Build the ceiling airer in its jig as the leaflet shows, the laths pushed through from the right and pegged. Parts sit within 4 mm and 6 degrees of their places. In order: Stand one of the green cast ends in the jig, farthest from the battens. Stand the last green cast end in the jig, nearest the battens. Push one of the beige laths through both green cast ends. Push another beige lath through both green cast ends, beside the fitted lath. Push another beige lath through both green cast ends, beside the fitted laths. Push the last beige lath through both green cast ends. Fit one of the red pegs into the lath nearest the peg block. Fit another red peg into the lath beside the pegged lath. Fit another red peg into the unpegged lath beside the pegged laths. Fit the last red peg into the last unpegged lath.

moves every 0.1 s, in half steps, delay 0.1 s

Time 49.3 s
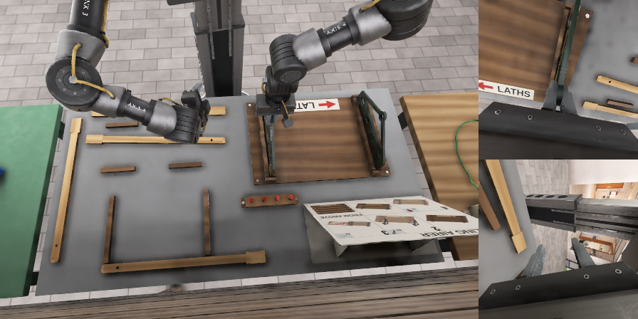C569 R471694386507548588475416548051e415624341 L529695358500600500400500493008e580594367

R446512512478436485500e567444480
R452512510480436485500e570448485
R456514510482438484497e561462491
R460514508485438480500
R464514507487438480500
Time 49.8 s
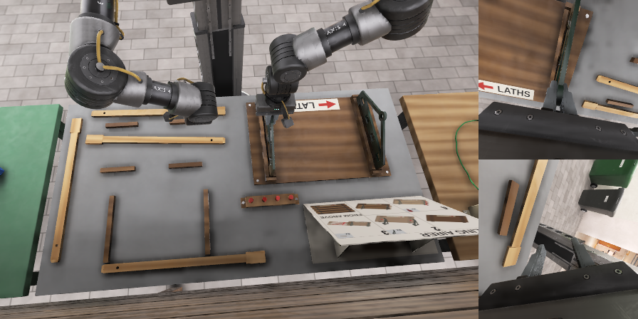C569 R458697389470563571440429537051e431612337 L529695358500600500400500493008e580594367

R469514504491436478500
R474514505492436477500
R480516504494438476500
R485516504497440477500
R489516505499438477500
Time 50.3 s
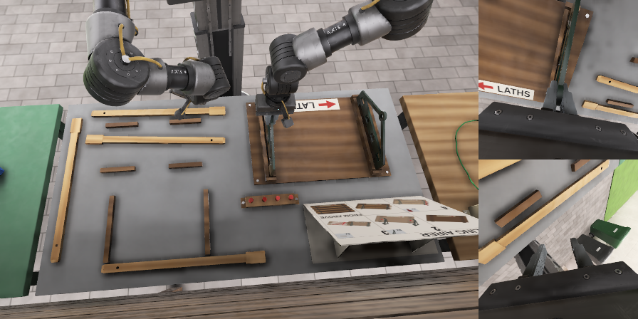C569 R452700390452576544416446501048e442609337 L529695358500600500400500493008e580594367

R493516503501438478500
R501516502504438479500e550502511
R508518503507438480500e551504513
R513518505509438481500e548510514
R519520505512438482500e543510514
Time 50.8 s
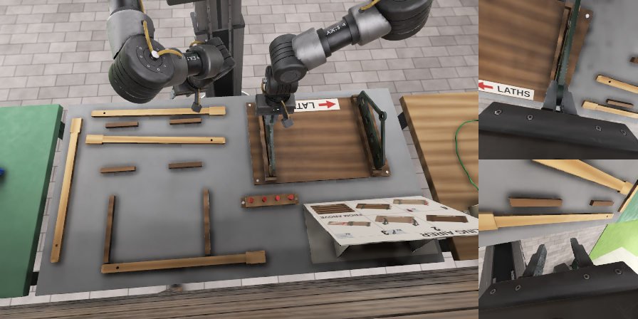C569 R451704390450584519420463453048e454610340 L529695358500600500400500493008e580594367

R526522504514436483500e544512516
R533522501515438485500e545510518
R546524500516438487500e548510521
R559526501519438488500e551508524
R574528501520438491500
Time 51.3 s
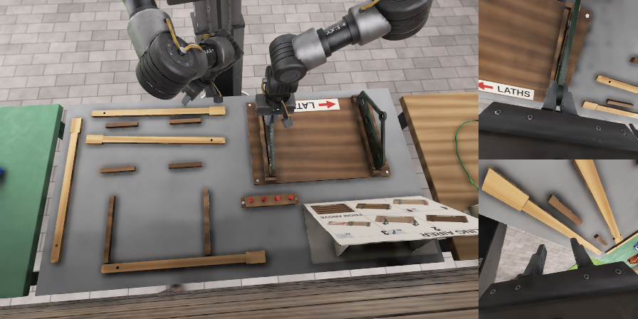C569 R460710391456589505454482413048e466613344 L529695358500600500400500493008e580594367

R585530501522438495500
R595530498520444496500
R592530497516452497500
R565530498511468500500
R530530500506482499500e517524519
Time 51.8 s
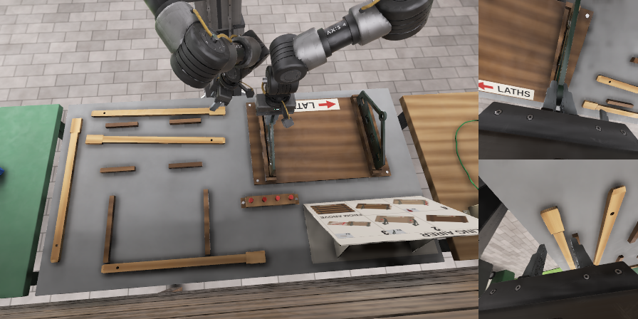C569 R482717390458591499499499400048e481615353 L529695358500600500400500493008e580594367

R506520499e498522505
hold
hold
hold
hold
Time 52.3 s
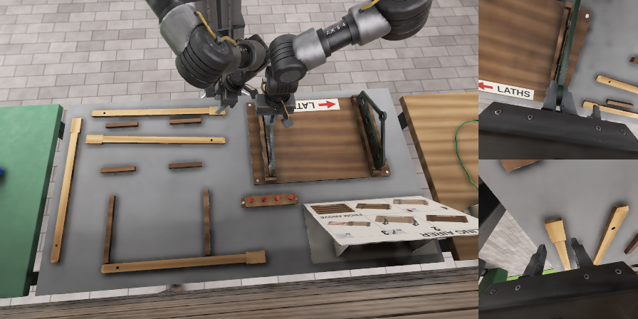C569 R484720390458591499503500400048e483619356 L529695358500600500400500493008e580594367

R494516501 L501508502
R485530500498502501500 L499518503
R480538500 L499526503
R480538500e481536502 L498524501
R485534500499500498500e476540499 L498524501501500502500
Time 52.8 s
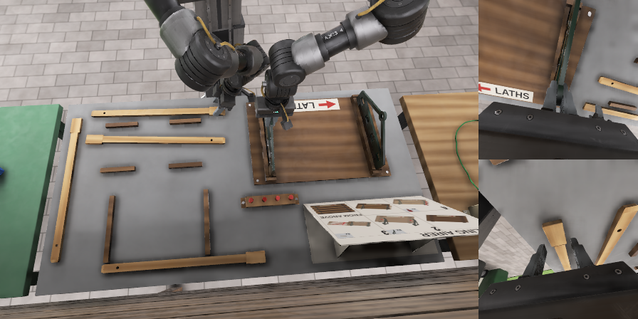C569 R481725390457590499502500400048e482622356 L529699358500600500400500493008e580597367

R487528501e476536499 L500522500
R492518501 L501512502
hold
hold
hold
